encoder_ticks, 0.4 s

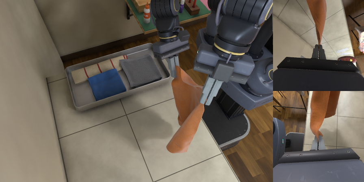R joints -3 38 40 88 -15 55 124, 450 83 269, -1 54 -84, 99 14 8, 2. L joints -69 46 -107 77 -157 -79 -156, 485 272 422, 30 28 -91, -77 63 -6, 2. Torso joints 515. Base. Camera 730 455 874, -18 -50 -85, -93 36 -1
2010,2478,2500,3051,1875,2673,3456,2,1257,2574,835,2924,257,1154,269,2,515,0,0,2048

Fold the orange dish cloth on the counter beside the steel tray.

1895,2378,2419,3105,1811,2660,3662,0,1315,2567,853,2913,279,1136,310,0,515,0,0,2048
